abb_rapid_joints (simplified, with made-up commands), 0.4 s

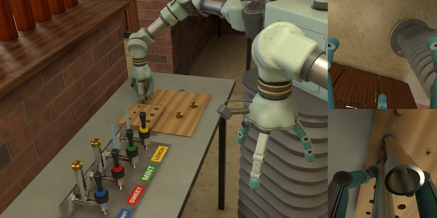R joints 74 93 -112 74 -93 62 25, 248 -699 45, 0 0 -100, -44 90 0, 20, tips 0 -17 147, 16 9 147, -16 10 147. L joints 102 48 -79 120 -118 129 -61, 399 213 354, 0 0 -100, 0 -100 0, 142, tips 0 82 147, 71 -41 147, -71 -41 147. Torso joints 460. Base. Camera 862 665 849, -40 -76 -51, -87 50 -6
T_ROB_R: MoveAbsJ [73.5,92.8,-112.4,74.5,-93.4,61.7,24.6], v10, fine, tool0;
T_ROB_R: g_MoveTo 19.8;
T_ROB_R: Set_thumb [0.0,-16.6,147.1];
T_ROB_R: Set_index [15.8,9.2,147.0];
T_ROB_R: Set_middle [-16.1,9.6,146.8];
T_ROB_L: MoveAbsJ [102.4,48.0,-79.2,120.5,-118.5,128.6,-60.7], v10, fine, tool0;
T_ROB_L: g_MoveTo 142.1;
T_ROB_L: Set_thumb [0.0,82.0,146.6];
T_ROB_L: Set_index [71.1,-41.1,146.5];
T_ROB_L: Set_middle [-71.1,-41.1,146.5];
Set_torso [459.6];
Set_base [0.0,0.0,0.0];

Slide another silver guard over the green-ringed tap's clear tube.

T_ROB_R: g_MoveTo 1.1;
T_ROB_R: Set_thumb [0.0,5.8,133.8];
T_ROB_R: Set_index [-11.4,-6.6,127.5];
T_ROB_R: Set_middle [10.7,-6.3,127.8];
Set_base [0.1,0.1,0.0];
